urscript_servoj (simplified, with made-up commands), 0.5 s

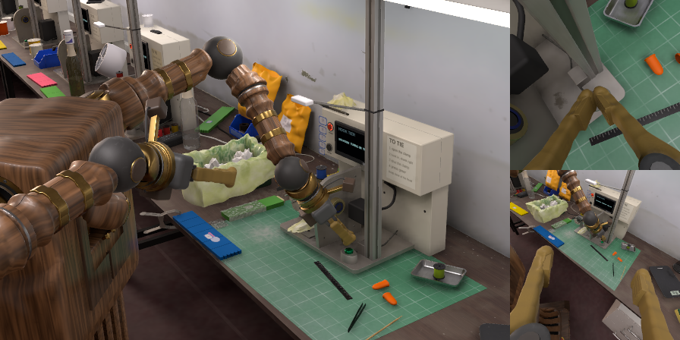R joints 131 64 75 140 122 25 1, 330 -55 433, 23 88 -41, 95 -29 -9, 100. L joints 115 50 26 106 41 41 107, 525 396 74, 54 20 -82, 35 -94 0, 0. Torso joints 323. Camera 636 -1054 881, -19 90 -40, 98 19 -6
right: servoj([2.2893, 1.1200, 1.3031, 2.4350, 2.1221, 0.4425, 0.0125])
right: rq_move(0)
left: servoj([1.9993, 0.8799, 0.4584, 1.8571, 0.7085, 0.7157, 1.8737])
left: rq_move(255)
set_torso([0.323])

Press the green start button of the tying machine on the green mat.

right: servoj([2.2881, 1.1206, 1.3013, 2.4354, 2.1198, 0.4416, 0.0121])
left: servoj([2.2954, 1.0062, 0.3456, 2.2150, 0.7342, 0.9117, 1.8616])
left: rq_move(89)
